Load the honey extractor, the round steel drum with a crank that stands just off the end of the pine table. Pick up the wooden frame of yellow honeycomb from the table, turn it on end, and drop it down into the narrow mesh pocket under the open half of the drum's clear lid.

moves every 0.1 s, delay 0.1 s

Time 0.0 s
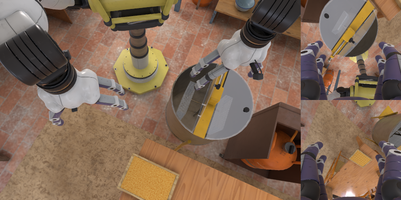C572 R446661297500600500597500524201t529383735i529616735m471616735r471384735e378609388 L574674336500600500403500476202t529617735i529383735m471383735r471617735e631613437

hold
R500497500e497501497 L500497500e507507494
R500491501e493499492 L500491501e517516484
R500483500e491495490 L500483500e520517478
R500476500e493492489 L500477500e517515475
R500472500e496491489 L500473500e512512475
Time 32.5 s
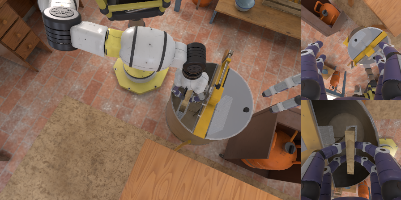C572 R551735337513599495410514541023t530475733i529523732m471523732r471474734e425636360 L632652306500600500403500476202t529617735i529383735m471383735r471617735e634615414

Rt500511495i500487495m500486495r500514495
R500498500t500499500i500501500m500501500r500499500
R499490500499500498500
R499480500
R496469500500499499500t500500499i500500499m500500499r500500499
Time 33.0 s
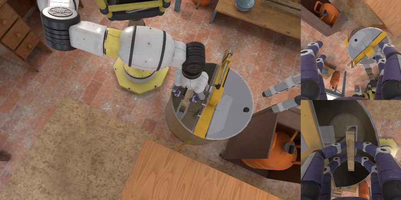C572 R551733336515599494410516541026t529473734i529525732m471525732r471473734e424635360 L632652306500600500403500476202t529617735i529383735m471383735r471617735e634615414

R494464503t500496500i500505501m500505501r500495500
R493458503t500486501i500515502m500516502r500486501
R491452504t500486501i500515502r500486501
R491450504t500490501i500512502m500512502
R492450504m500505501e494477511
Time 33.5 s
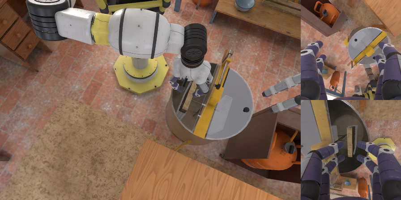C572 R547710338516599494410517540052t529460734i529538734m471538734r471461734e419626363 L631652306500600500403500476202t529617735i529383735m471383735r471617735e634615414

R493457503e497480511
R494465503m500501500
R495474501
R497482500
R499491501
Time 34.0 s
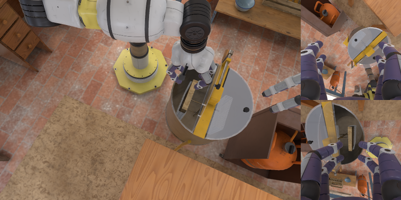C572 R544690339516599494410517540057t529459734i529541735m471541735r471458734e416616367 L632652306500600500403500476202t529617735i529383735m471383735r471617735e634615414

R500498501
hold
hold
hold
hold
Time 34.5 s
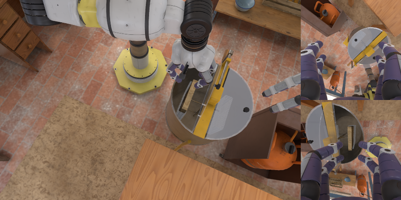C572 R544689339515599495410516540057t529459734i529541735m471542735r471458734e416615368 L632652306500600500403500476202t529617735i529383735m471383735r471617735e634615414

hold
hold
hold
hold
hold
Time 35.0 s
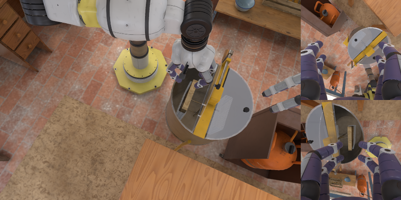C572 R544689339515599495410516540057t529459734i529541735m471542735r471458734e416615368 L632652306500600500403500476202t529617735i529383735m471383735r471617735e634615414

done
